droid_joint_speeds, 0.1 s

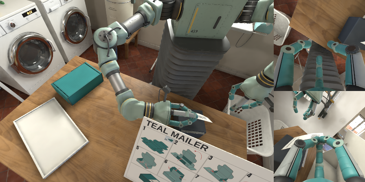R joints 83 48 -109 80 0 65 125, 561 -122 1008, 10 99 0, 99 -10 13, 0, tips 0 -5 146, 5 3 146, -6 4 146. L joints 116 22 -118 102 -92 82 -2, 482 91 982, 0 0 -100, 67 -75 0, 47, tips 0 32 147, 27 -16 146, -27 -16 146. Torso joints 342. Base. Camera 786 -348 1466, -58 3 -81, -2 100 5

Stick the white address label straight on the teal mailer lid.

[-0.01, 0.01, 0.00, -0.01, -0.01, 0.03, -0.01, 0.77, 0.000, 0.000, 0.000, 0.000, 0.000, 0.000, 0.000, 0.000, 0.000, 0.00, -0.02, 0.00, -0.01, 0.00, 0.01, 0.01, 0.67, 0.000, 0.000, 0.000, 0.000, 0.000, 0.000, 0.000, 0.000, 0.000, 0.000, -0.001, -0.015, -0.05]
